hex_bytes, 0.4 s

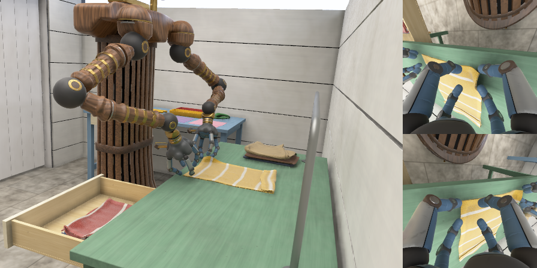R -35 499 1454, 31 85 42, 80 -47 37, 60, tips 0 -39 179, 40 0 179, 0 40 179, -40 0 179. L 55 498 1707, -2 85 -52, -39 47 79, 60, tips 0 40 179, 39 0 178, 0 -40 178, -40 0 179. Base. Camera 1343, 2 22 98, 100 -7 0

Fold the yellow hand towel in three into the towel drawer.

7CF78C78E800800800B208008008008008008008008008008008008007D0871786800800800B03800800800800800800800800800800800800800800800
